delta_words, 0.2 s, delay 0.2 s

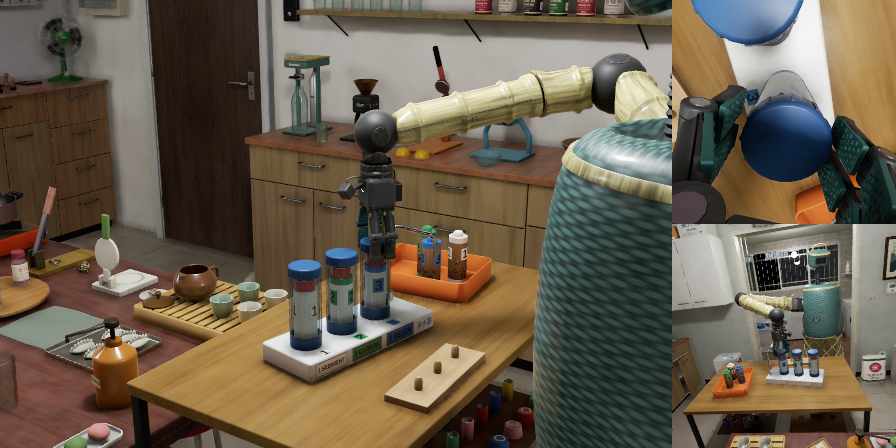R 76 536 1586, 0 100 0, -26 0 96, 70. Base. Camera 1616, 0 29 96, 100 1 0

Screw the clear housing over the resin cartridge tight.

R down 1 ccw 48 B500500500
